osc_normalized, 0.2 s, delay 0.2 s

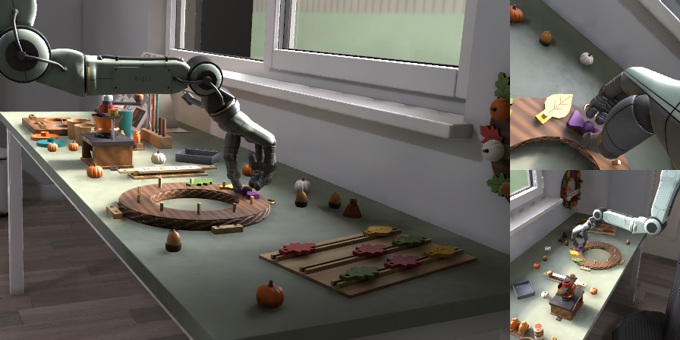R 548 -198 54, 0 0 -100, 96 -28 0, 24, tips 19 35 149, 30 77 150, 8 78 150, -13 48 79. Base. Camera -477 -1232 380, 70 69 -20, 71 -70 5

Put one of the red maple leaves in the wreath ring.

[-0.002, 0.001, 0.068, 0.000, 0.000, 0.000, 0.59, 0.000, 0.000, 0.000, 0.000, 0.000, 0.000, 0.000, 0.000, 0.000, 0.000, 0.000, 0.000, 0.000, 0.000, 0.000]
